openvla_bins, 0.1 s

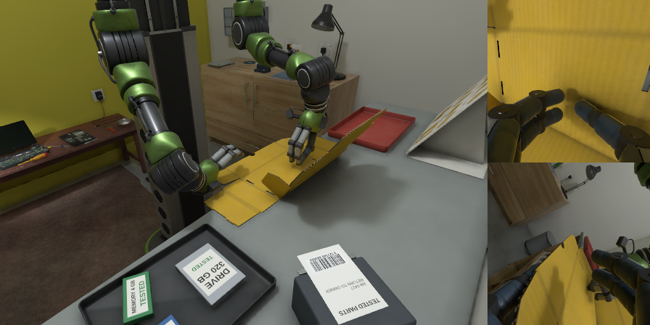R -30 -1 786, 60 -33 73, 30 -75 -59, 51, tips 0 -35 145, 12 32 146, -12 32 146. L 156 -10 801, -31 94 15, 63 8 78, 11, tips 0 15 146, 12 -13 146, -12 -13 146. Base. Camera 435, -3 -86 -52

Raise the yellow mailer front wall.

130 122 124 122 130 128 80 128 128 128 128 128 128 128 128 128 128 128 128 128 128 128 62 128 128 128 128 128 128 128 128 128 128 128 128
